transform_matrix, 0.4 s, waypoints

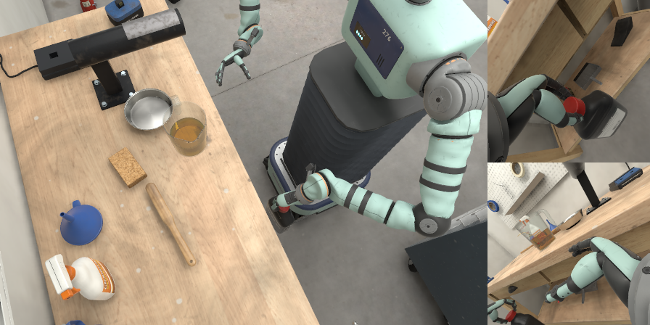R 379 -221 873, 20 97 -14, 98 -20 -1, 81, tips 13 -10 103, 18 88 104, 4 89 105. L 389 215 737, -3 2 -100, -99 16 3, 32, tips 12 -16 105, 16 -60 105, 4 -60 106. Camera 664 433 1875, -18 -33 -93, -91 41 3
right matrix: 0.038 0.980 0.196 0.379 0.135 -0.200 0.971 -0.221 0.990 -0.011 -0.139 0.873; gripper: 0.081; thumb: 0.013 -0.010 0.103; index: 0.018 0.088 0.104; middle: 0.004 0.089 0.105
left matrix: -0.163 -0.986 -0.028 0.389 -0.986 0.163 0.019 0.215 -0.014 0.031 -0.999 0.737; gripper: 0.032; thumb: 0.012 -0.016 0.105; index: 0.016 -0.060 0.105; middle: 0.004 -0.060 0.106

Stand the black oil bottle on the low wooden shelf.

right matrix: 0.041 0.980 0.196 0.378 0.135 -0.200 0.970 -0.221 0.990 -0.013 -0.140 0.770; index: 0.018 0.089 0.104; middle: 0.004 0.088 0.105
left matrix: -0.163 -0.986 -0.029 0.387 -0.986 0.163 0.019 0.214 -0.014 0.032 -0.999 0.635; gripper: 0.017; thumb: 0.014 -0.047 0.095; index: 0.016 -0.042 0.100; middle: 0.005 -0.048 0.101
